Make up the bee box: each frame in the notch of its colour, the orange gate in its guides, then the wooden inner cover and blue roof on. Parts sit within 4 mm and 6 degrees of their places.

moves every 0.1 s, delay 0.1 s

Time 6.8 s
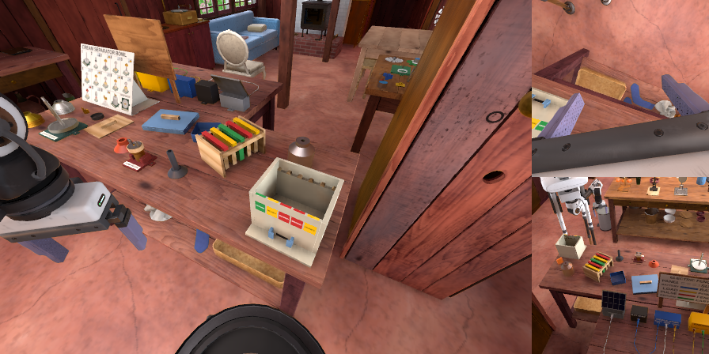C544 R433582291500600500401500484110e424545205

hold
R500497500
R500490500e500491500
R500483500e500482500
R500478500e500478500
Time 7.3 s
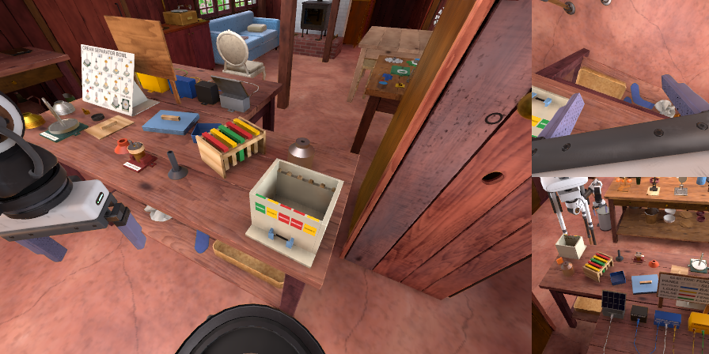C544 R433581291500600500401500484110e424546205

R500479500e500479500
R500484500e500482500
R500492500e500489499
Re500497500
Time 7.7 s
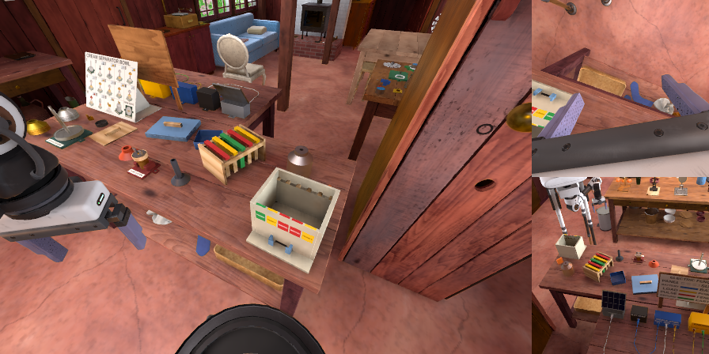C544 R433582291500600500401500484110e424545205

hold
hold
hold
hold
Re494508503
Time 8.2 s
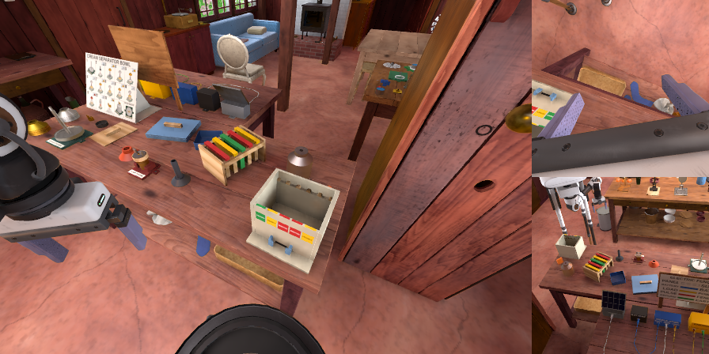C544 R433582291500600500401500484110e424545205

Re487520507
R500500500e485524509
Re490517507
hold
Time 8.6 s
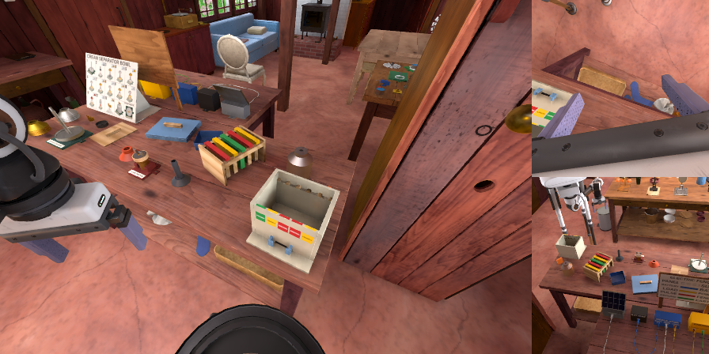C544 R433582291500600500401500484110e420552208

hold
hold
hold
B500501499
B502503498
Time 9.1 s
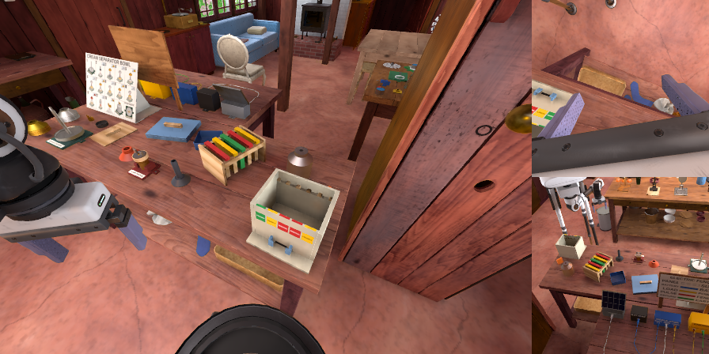C544 R433582291500600500401500484110e419553209

B503506497
B504509495
B506512493
B508515491
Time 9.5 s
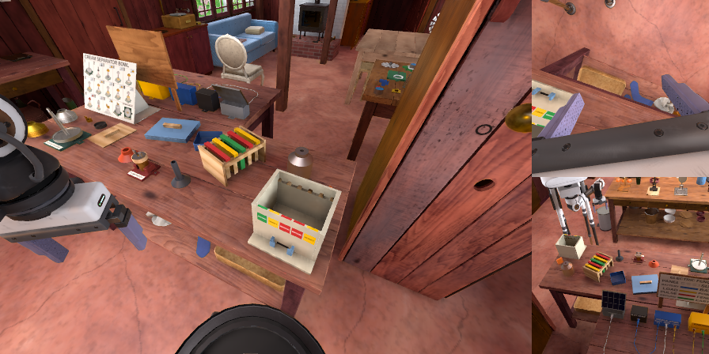C544 R433582291500600500401500484110e419553208

B509518489
B510520488
B511523486
B512525485
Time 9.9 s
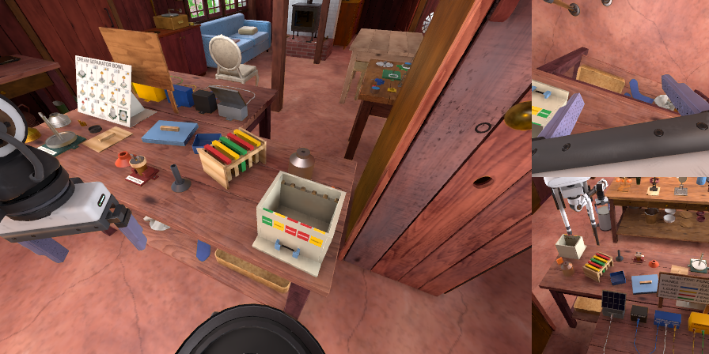C544 R433582291500600500401500484110e420553208

B514528483
B515530482
B516532481
B517534480
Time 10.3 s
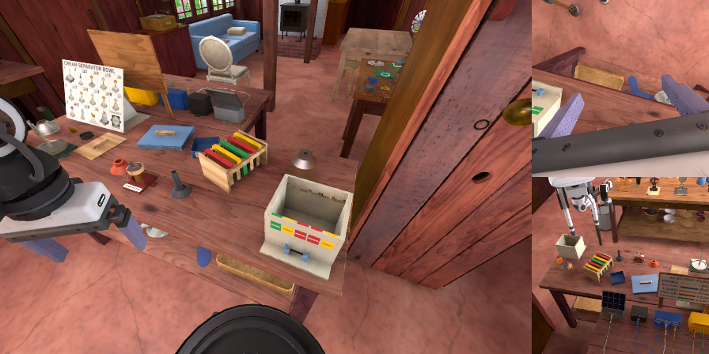C544 R433582291500600500401500484110e420553207

B518535478
B519537477
B520539476
B521541476
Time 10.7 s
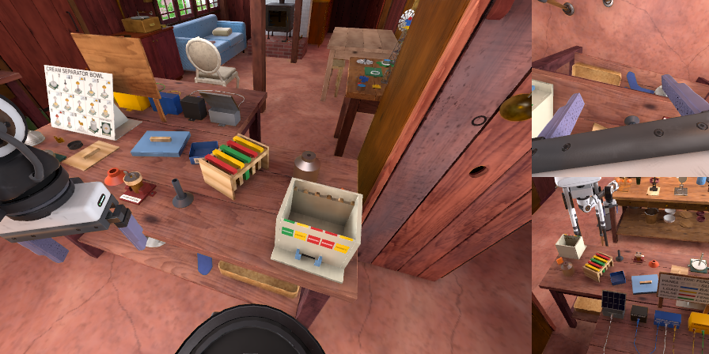C544 R433582291500600500401500484110e421553207

B521542475
B522542474
B522543474
B523544474
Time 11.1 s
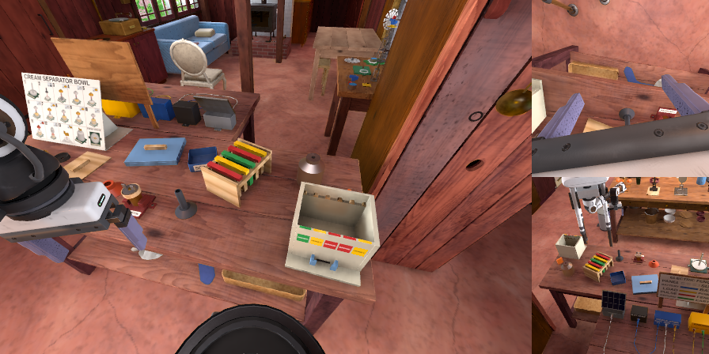C544 R433582291500600500401500484110e421553207

B523545473
B523545472
B523545472
B523545473
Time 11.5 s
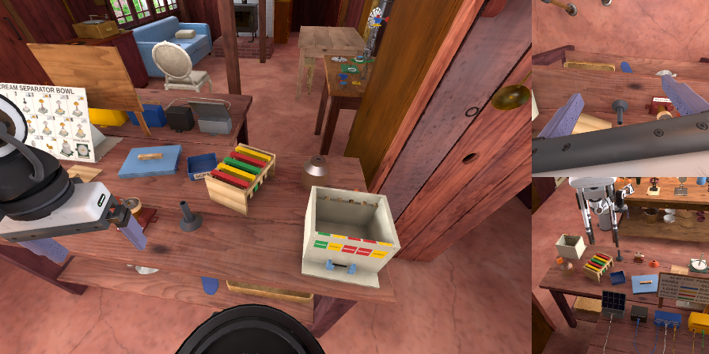C544 R433582291500600500401500484110e421553207

B523545473
B523544473
B523544473
B522543474
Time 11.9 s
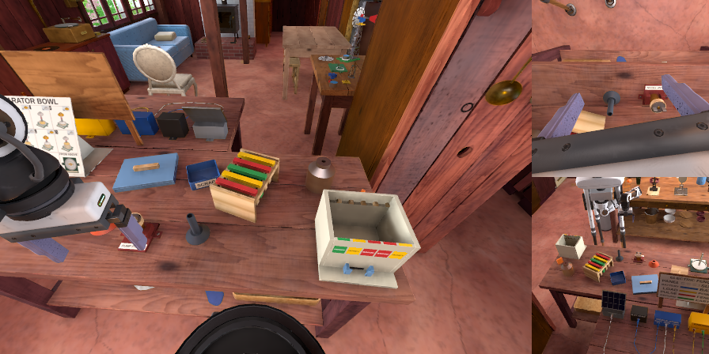C544 R433582291500600500401500484110e421553207

B521542475
B521541476
B520539476
B519538477
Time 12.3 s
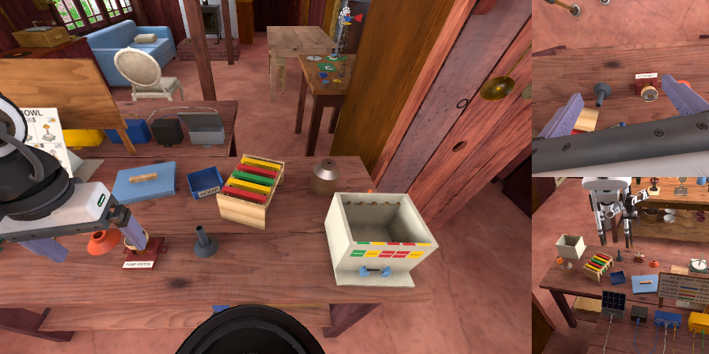C544 R433582291500600500401500484110e421553207

B518536478
B518535479
B517533480
B516531481
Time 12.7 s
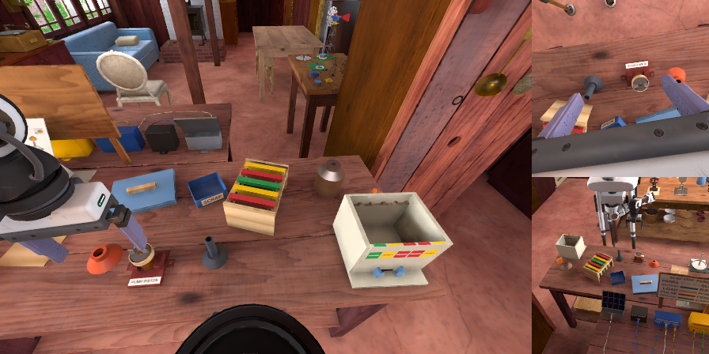C544 R433582291500600500401500484110e421553207

B514528483
B513526484
B512524486
B510521487
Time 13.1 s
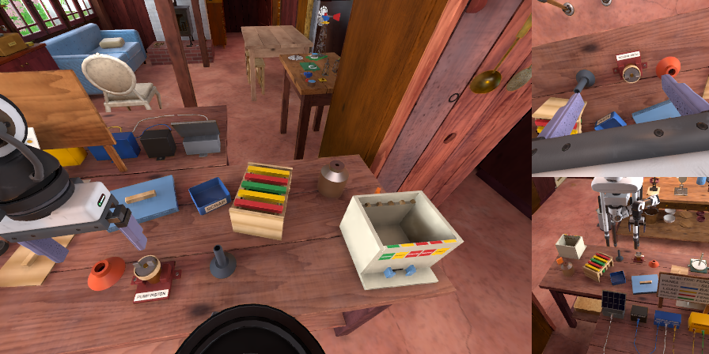C544 R433582291500600500401500484110e420553208

B509518489
B508516491
B507513492
B505510494
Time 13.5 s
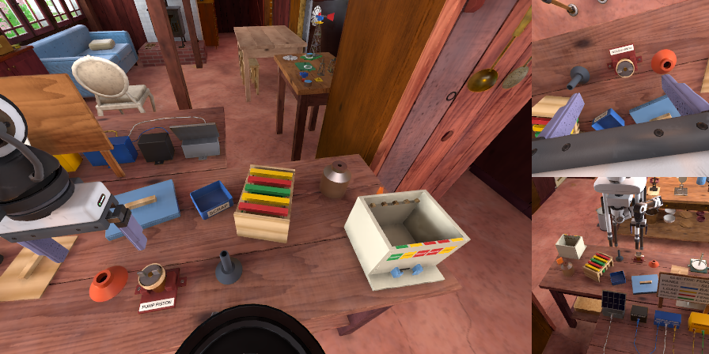C544 R433582291500600500401500484110e419553208

B503507496
B502504497
hold
hold
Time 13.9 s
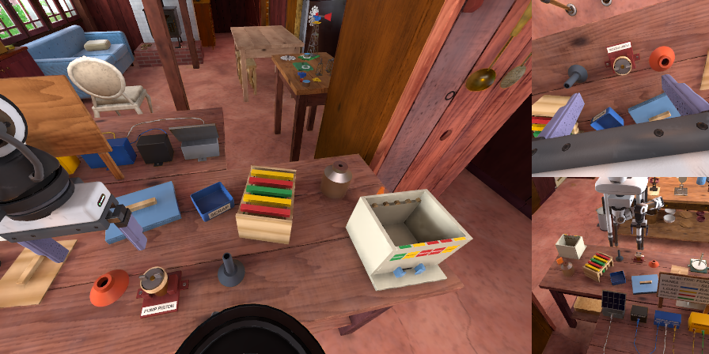C544 R433582291500600500401500484110e419553209

hold
hold
hold
hold
R509504508500497500494e503487504
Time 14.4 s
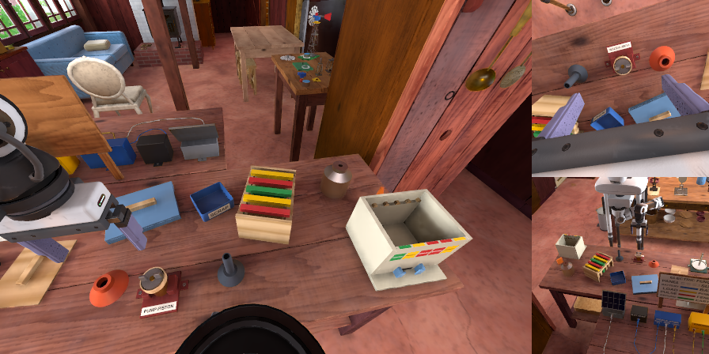C544 R433582291500600500401500484110e419553209

R519508517500493500500e502479511
R527511524500488500500e499477520
R530512527500483500500e496479527
R532513527500481500494e493485533
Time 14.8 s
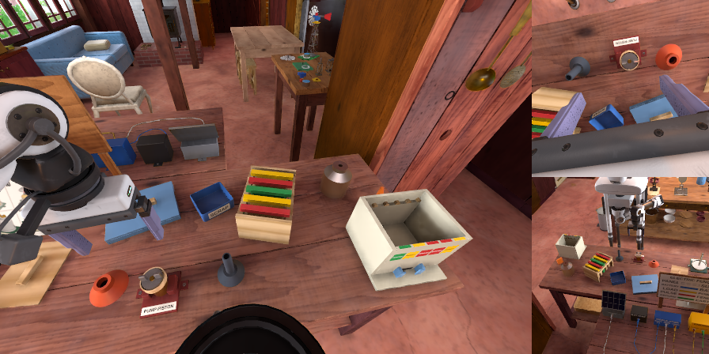C544 R440585298500600499403500474104e419546213

R533513527501480500500e488497539
R534512527501480499494e485505544
R533513526501480499500e488504546
R534513526500480500494e489504548
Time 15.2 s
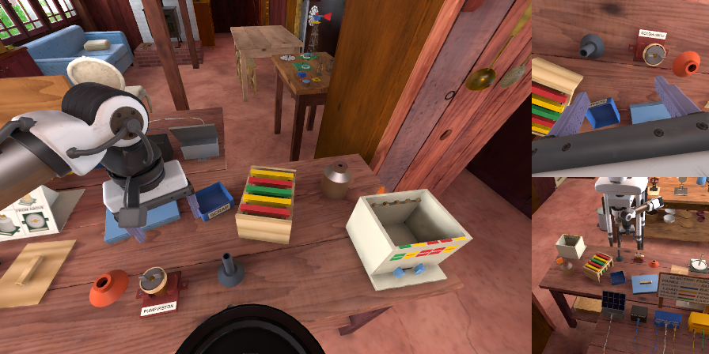C544 R454590309500600499415499447092e415542230

R534513525500480500500e492506551
R534513525500480500494e496506551
R535513524500480500500e498509552
R536512523501480500494e503505550
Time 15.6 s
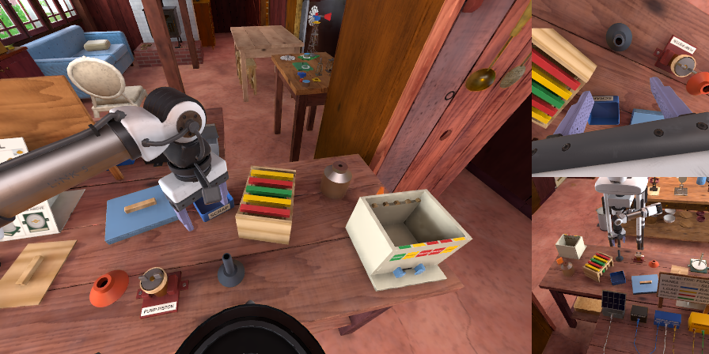C544 R469596320499600499435499424080e412544252

R536512523501480499500e506507549
R536513522500480499494e510505548
R536513522500480500500e512509549
R536512521501481500494e516505546
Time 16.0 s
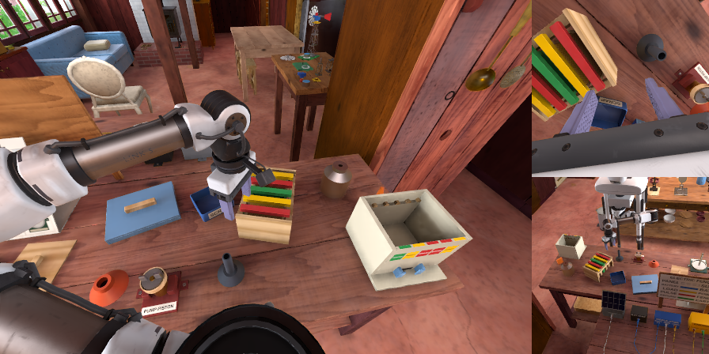C544 R485602330500600499460499408068e415547275

R534512519501483500500
R526509514500489500494
R517505509
R508502504501499499494
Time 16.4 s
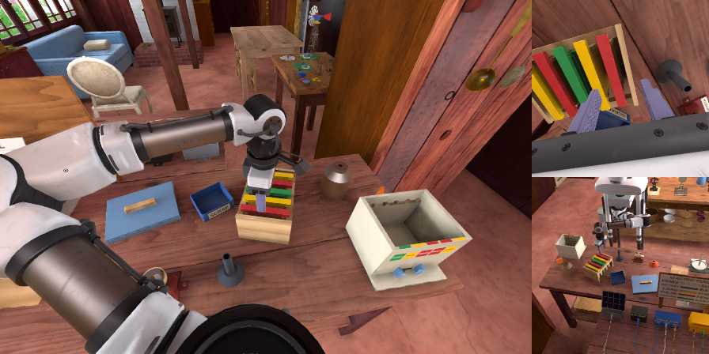C544 R499607338499600499483499402056e423547292

R502501501
R500500500500500500494
hold
R500500500500500500494
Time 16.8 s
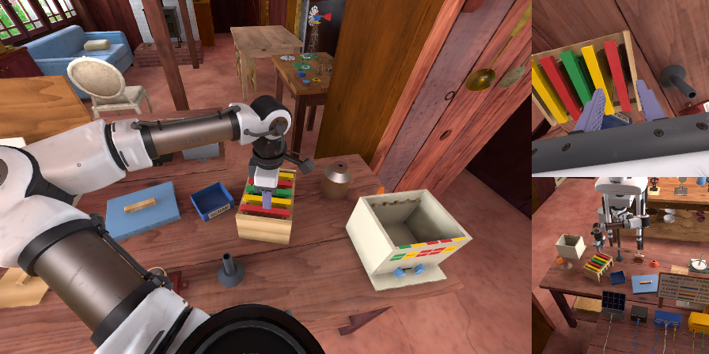C544 R501607339500600499484499401044e424547294

hold
R500500500500500500494
R500505501
R499516503500500500494
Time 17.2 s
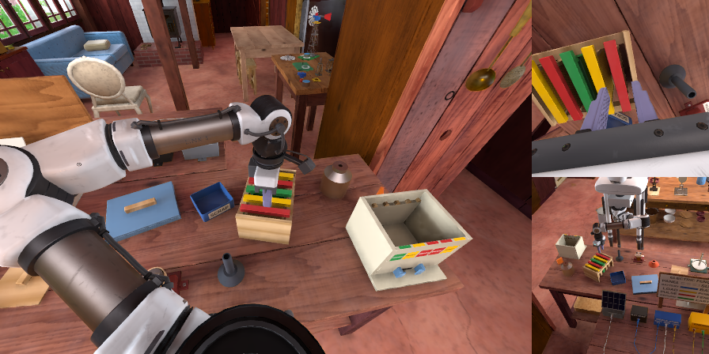C544 R501607339500600499484499401032e424547294

R498526503
R499529502
R500525500e499508503
R500519499
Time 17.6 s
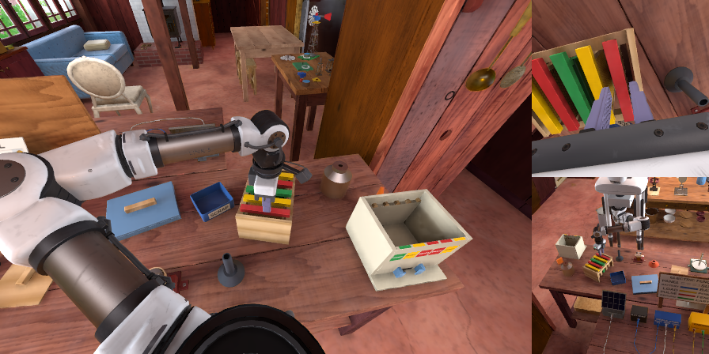C544 R501617340500600499484499401026e424552296

R499512500
R500505500
R500502500
hold
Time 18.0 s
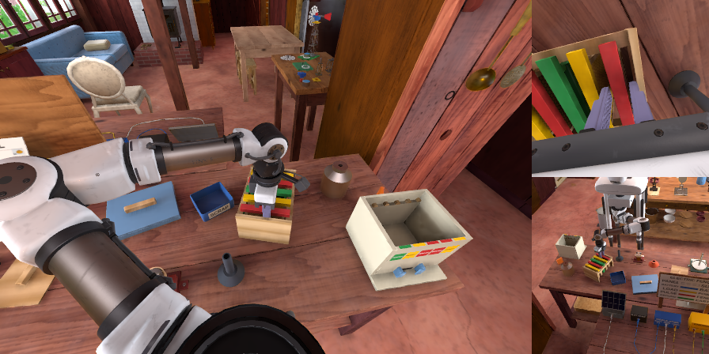C544 R501622340500600499484499401026e423553296

R500500500500500500494
hold
hold
R500500500500500500494
hold
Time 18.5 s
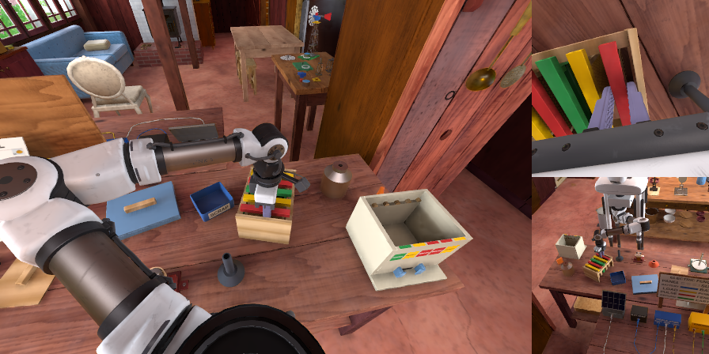C544 R501622340500600499484499401019e423553296

hold
hold
R500500500500500500494
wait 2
R500488500
R500474500
R500460500
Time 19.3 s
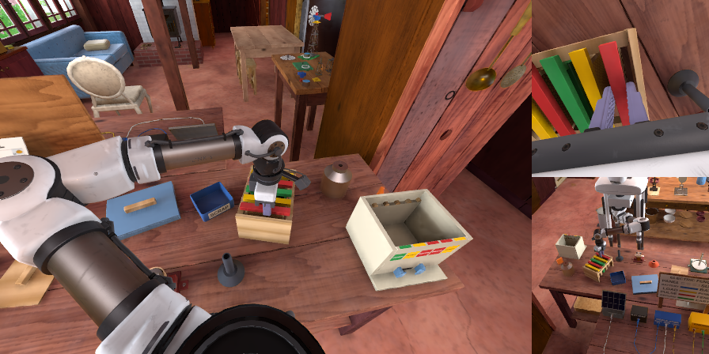C544 R501619340500600499484499401018e423552296

R500450500e504477492
R501444500e504484496
R504444499500501500500e505494503
R516452498500505500500
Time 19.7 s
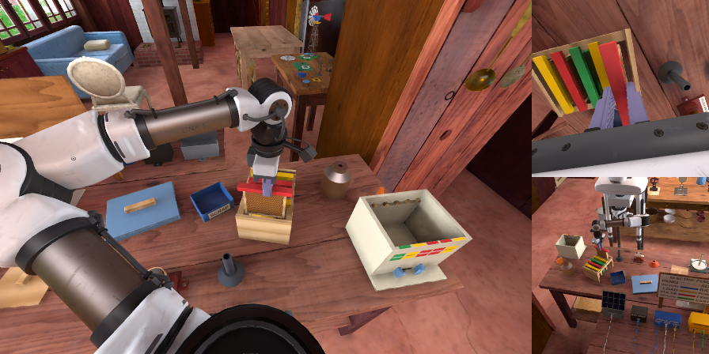C544 R501597340500600500484500401018e425545294

R530462496500511500500
R540475494500516500500
R545486494500518500500
R546493494500519500500
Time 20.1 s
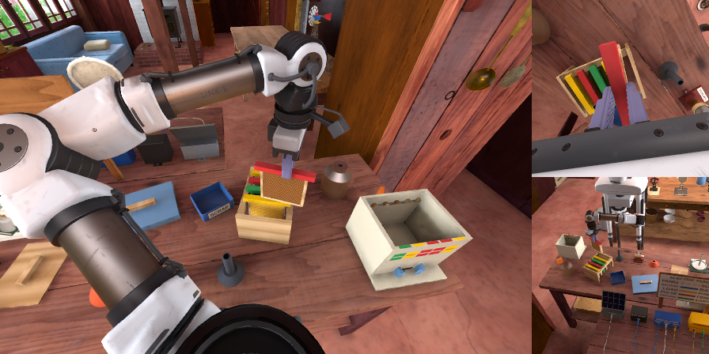C544 R514582338500600500466500406018e432541301

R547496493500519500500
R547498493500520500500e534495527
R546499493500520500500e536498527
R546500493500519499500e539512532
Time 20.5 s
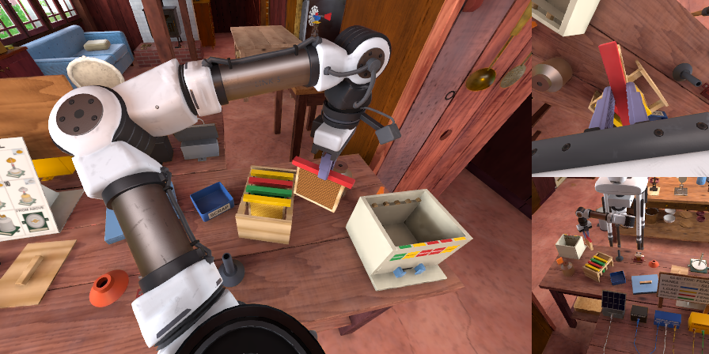C544 R534581335499600500440499420018e447538313

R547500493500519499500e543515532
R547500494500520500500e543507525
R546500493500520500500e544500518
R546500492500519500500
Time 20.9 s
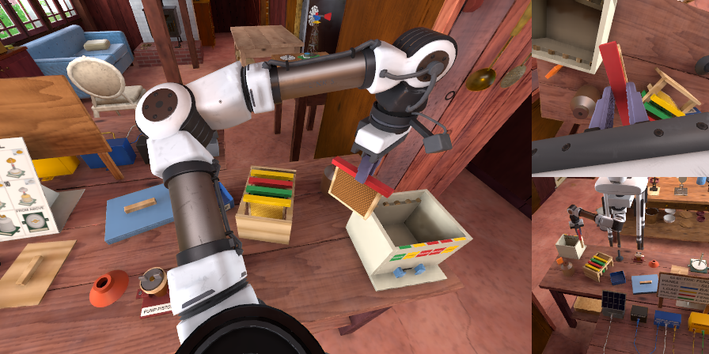C544 R554581332499600499419499441015e466542325

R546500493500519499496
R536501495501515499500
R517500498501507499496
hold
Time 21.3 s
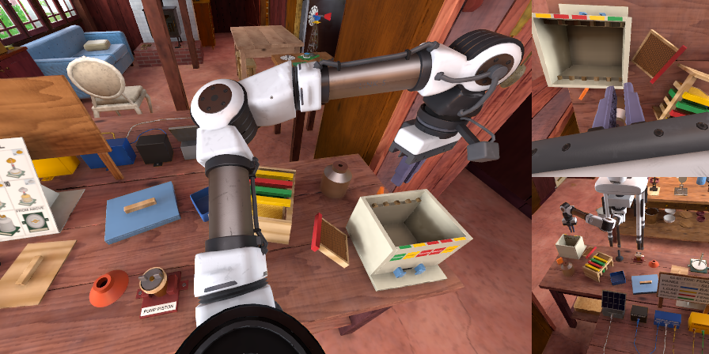C544 R571581329499600500407499462013e484543331

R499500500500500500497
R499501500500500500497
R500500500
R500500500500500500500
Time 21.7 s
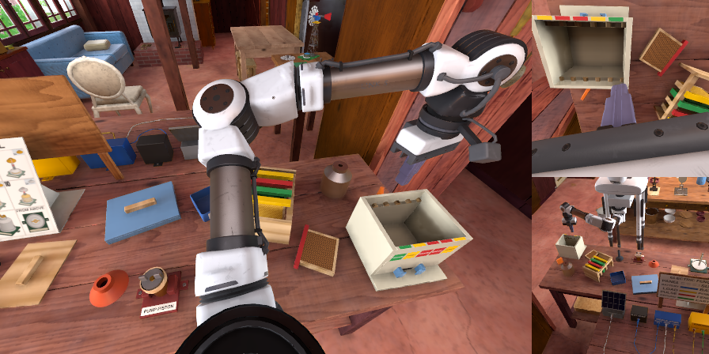C544 R571581329500600500407500462000e484543331

R499501499500500500527
R493508497500502500500
R484517495499504500500
R474527492498509500500
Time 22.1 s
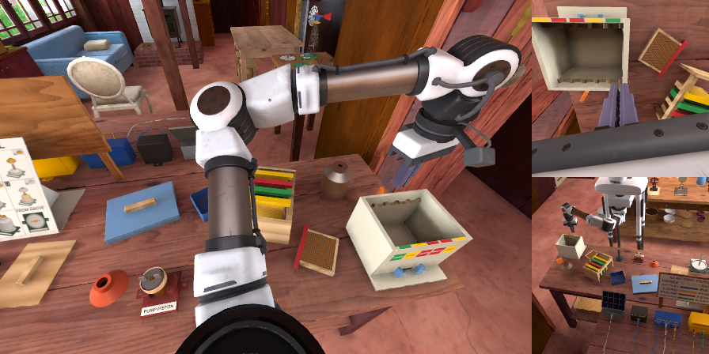C544 R569584329500600500407500464010e483544331

R468535488498514499500
R464539486498516499500
R463540486498517500500e462528495
R463540486497517500500
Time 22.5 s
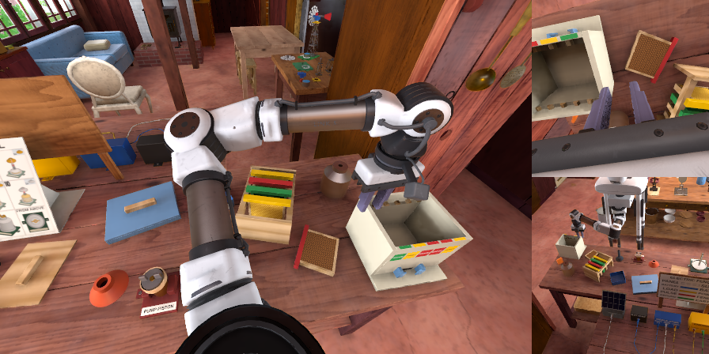C544 R555599323501600497401500484027e469555332

R463540486497517500500
R462539487497517501500
R462539487497517501500
R463539486497516501500
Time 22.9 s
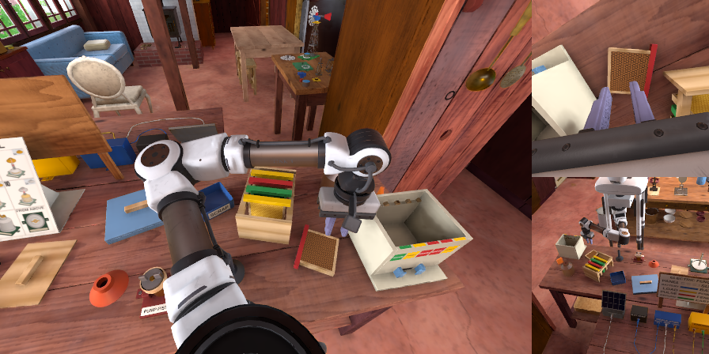C544 R539616318499600493400500510027e453569327

R464539486498516501500e466525478
R468534488498514501500
R473528491498511501500
R481520494499506501500
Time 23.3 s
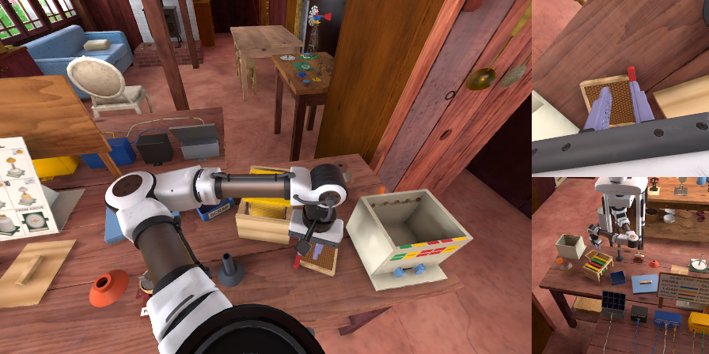C544 R524632312497599490405500532027e438580318

R488512496
R494505498500501500500
hold
R500500500
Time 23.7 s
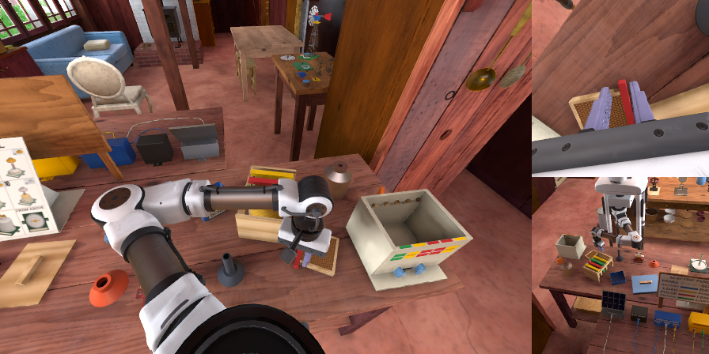C544 R520636311496599490407500536027e433584313

hold
R500502500
R500511501
R500520501
R500522501
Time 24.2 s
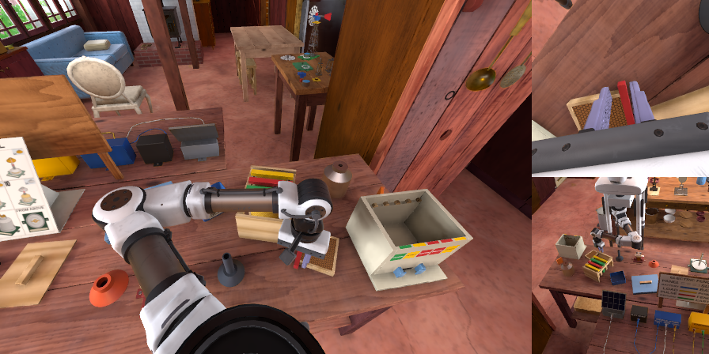C544 R520639311496599490407500536027e433585313

R500520500
R500516500
R500512500
R500507500500500501500
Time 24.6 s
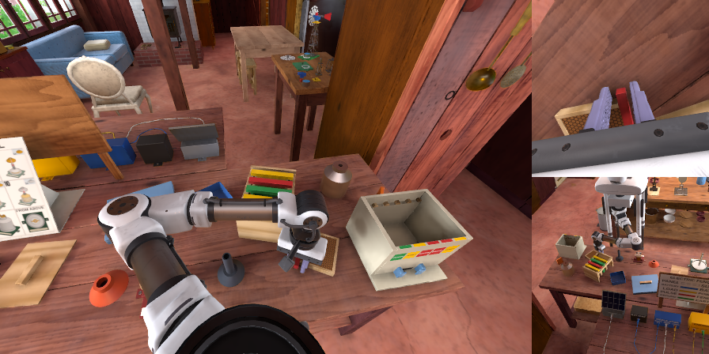C544 R520647311496599490407500536027e433590312

hold
hold
R499500500500500500494
hold
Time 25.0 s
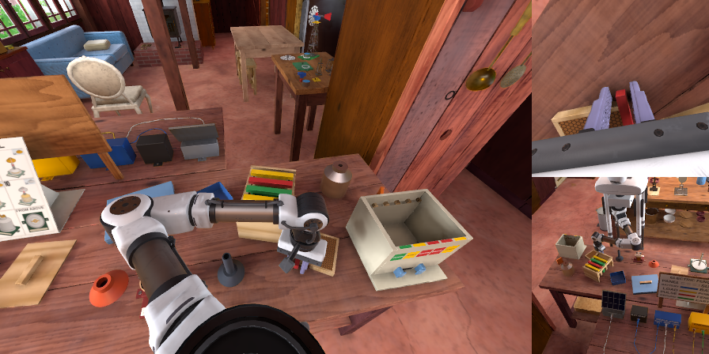C544 R520649311495599490407499536027e433591313

R500500500
hold
R500500500500500500494
hold
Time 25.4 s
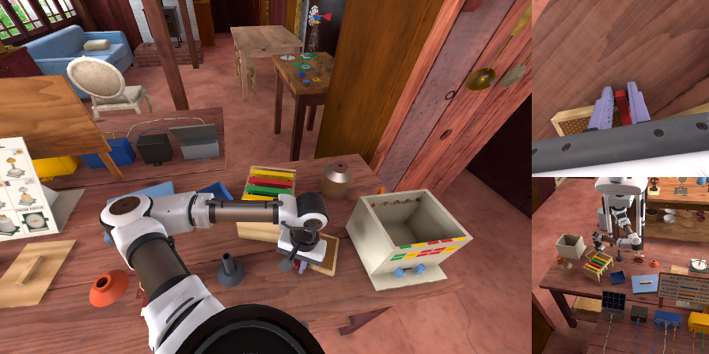C544 R520649311495599490407499536015e433591312

R500500500500500500495
hold
R500500500500500500496
hold
R500500500500500500496
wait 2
R501485500
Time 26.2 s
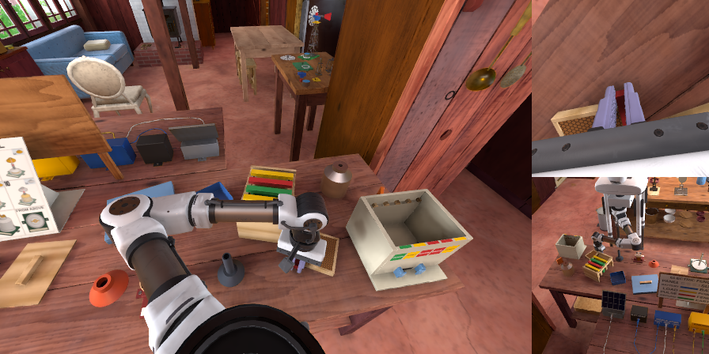C544 R520649311495599490407499536013e433591312

R500471500501500501500e503480505
R498468501505502508500e515462517
R497472501509503516500e530441528
R497475502512504521500e545435532
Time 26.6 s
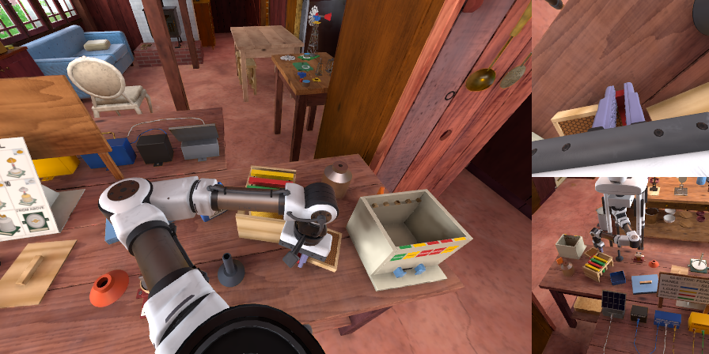C544 R519638311487599495408489537013e436582316

R496477502513504523500e554434527
R496478501513504523500e558444521
R497478499513505522500e560459516
R499479497513505522500e562471514
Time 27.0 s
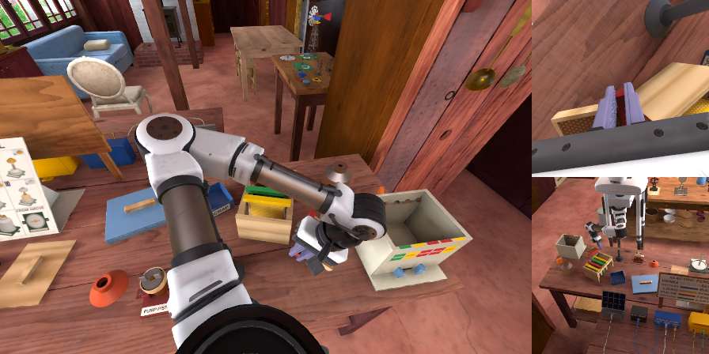C544 R517628312455588515420452537013e458555327

R501481494513504523500e568477512
R504486490513504523500
R506491487513504522500e579491504
R507494486513505522500e584487494
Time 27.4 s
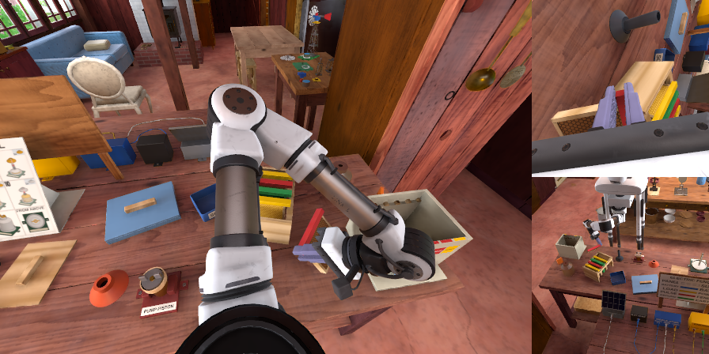C544 R518621309430563535444422529013e487545332

R508494485513505522500e587484482
R509494485513504522500e586487473
R509494485513504522500e583494466
R510497484512504522500e580503460
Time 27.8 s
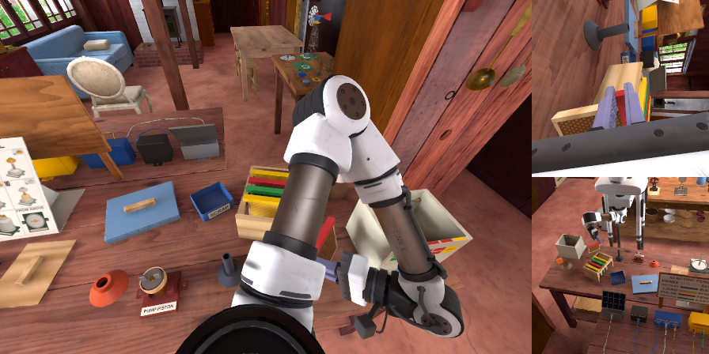C544 R521618302417528549476404514013e524540325

R510501484511504520500e571511459
R507506489508503513500e546515473
R503510495e521515490
R500508499
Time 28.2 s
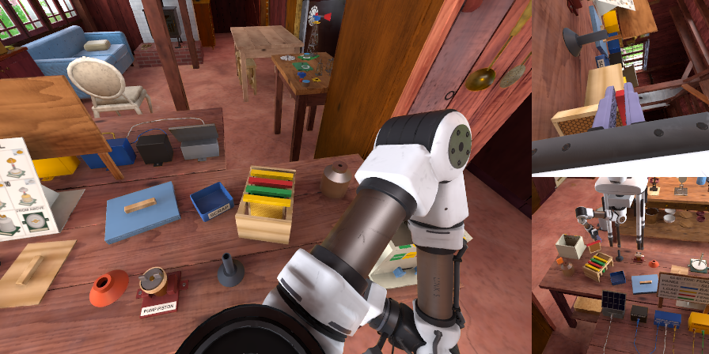C544 R524620297417499555501400500013e552543310

R500504500
hold
hold
R500502500
